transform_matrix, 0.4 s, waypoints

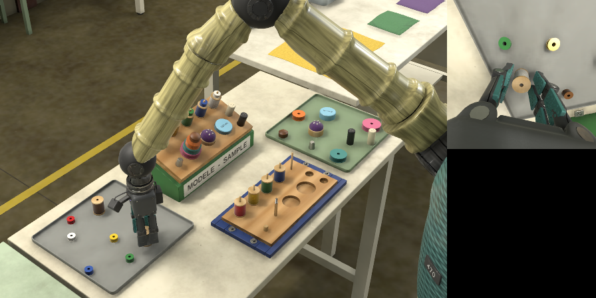R 720 -441 42, -1 0 -100, 10 -99 0, 41. Base. Camera 794 785 1204, -18 -78 -60, -98 22 0
matrix: 0.995 0.104 -0.007 0.720 0.103 -0.995 -0.004 -0.441 -0.008 0.003 -1.000 0.042; gripper: 0.041
base: 0.000 0.000 0.000

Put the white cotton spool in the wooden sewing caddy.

matrix: 0.995 0.104 -0.007 0.720 0.104 -0.995 -0.004 -0.441 -0.008 0.003 -1.000 0.042; gripper: 0.001
